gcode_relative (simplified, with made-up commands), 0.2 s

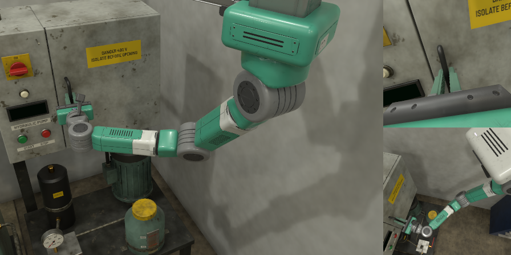R 705 -44 1242, 81 -58 8, -58 -82 0, 12. Base. Camera -222 709 1922, 41 -71 -57, -85 -53 5

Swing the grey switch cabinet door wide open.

G91 G1 X-4.5 Y2.2 Z0.1 A0.0 B0.0 C0.0 S0.0
